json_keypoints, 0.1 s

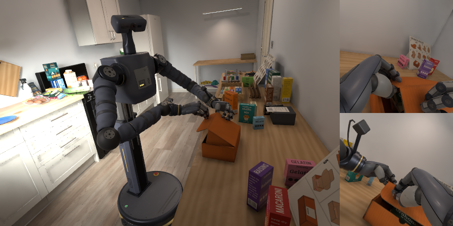R 493 9 1004, 54 45 -71, 68 26 68, 0, tips 13 47 122, 17 54 126, 4 51 125, -12 51 121, -28 51 110. L 576 39 993, 24 -88 -41, -95 -12 -30, 5, tips 8 -35 124, 20 -47 121, 4 -62 125, -11 -71 122, -21 -71 108. Base. Camera 842 -834 1401, -52 77 -38, 85 52 -10
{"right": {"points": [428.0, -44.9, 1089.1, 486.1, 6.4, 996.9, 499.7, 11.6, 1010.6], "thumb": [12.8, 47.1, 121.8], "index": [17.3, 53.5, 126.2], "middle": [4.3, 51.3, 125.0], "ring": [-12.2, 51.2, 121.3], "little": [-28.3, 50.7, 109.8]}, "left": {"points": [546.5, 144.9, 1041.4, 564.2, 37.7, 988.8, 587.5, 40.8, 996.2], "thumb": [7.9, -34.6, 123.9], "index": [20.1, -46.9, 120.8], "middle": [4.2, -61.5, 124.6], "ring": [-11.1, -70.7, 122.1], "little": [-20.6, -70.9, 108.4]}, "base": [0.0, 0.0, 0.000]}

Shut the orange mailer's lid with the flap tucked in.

{"right": {"points": [437.0, -46.5, 1059.7, 501.4, 7.6, 973.5, 514.0, 12.3, 988.3], "thumb": [16.9, 63.7, 114.3], "index": [19.8, 38.8, 120.5], "middle": [4.3, 47.1, 122.5], "ring": [-12.1, 49.5, 121.0], "little": [-27.0, 52.4, 109.6]}, "left": {"points": [550.8, 145.7, 1036.0, 568.5, 38.5, 984.2, 587.6, 41.0, 989.3], "thumb": [20.9, -65.6, 110.9], "index": [20.0, -45.2, 120.0], "middle": [4.3, -51.9, 120.9], "ring": [-12.2, -62.7, 120.2], "little": [-26.7, -67.2, 109.3]}, "base": [-0.1, 0.0, 0.000]}
